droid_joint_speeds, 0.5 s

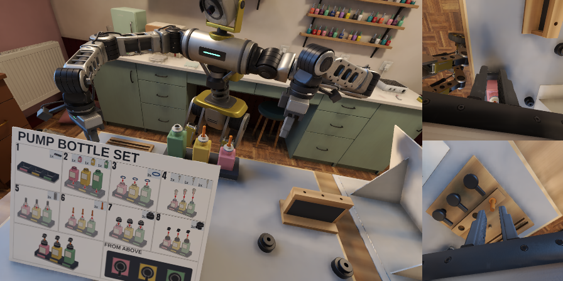R joints 87 27 -90 65 -92 88 -130, 562 -174 102, 0 0 -100, -19 -98 0, 22. L joints 139 88 -119 126 -77 106 -46, 300 359 223, 0 0 -100, 100 7 0, 18. Torso joints 384. Base. Camera 837 343 533, -73 -30 -62, -45 88 11

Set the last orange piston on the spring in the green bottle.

[-0.09, -0.02, -0.03, -0.03, -0.04, -0.10, -0.01, 0.80, 0.00, 0.00, 0.00, 0.00, 0.00, 0.00, 0.00, 0.83, 0.000, 0.000, 0.000, 0.000]
